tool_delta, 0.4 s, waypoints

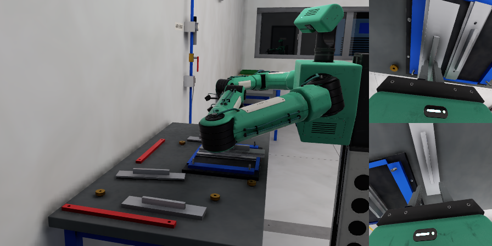R 205 417 1711, 0 100 -1, 28 1 96, 45. L 197 402 1333, 0 100 0, 25 0 97, 12. Base. Camera 1356, 0 23 97, 100 -1 0

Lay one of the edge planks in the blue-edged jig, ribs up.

R500500500500500500500 L471544498500500500488 B500500500
